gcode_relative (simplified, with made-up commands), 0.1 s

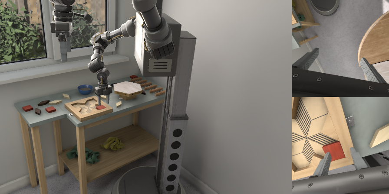R 326 -240 58, 0 0 -100, -91 -42 0, 51. L 466 405 602, 0 0 -100, 0 100 0, 110. Base. Camera 336 1384 892, -17 -89 -43, -99 16 6

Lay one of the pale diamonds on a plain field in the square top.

T1 G91 G1 X-17.2 Y-9.0 Z1.0 A0.0 B-0.1 C-3.1 S51.3
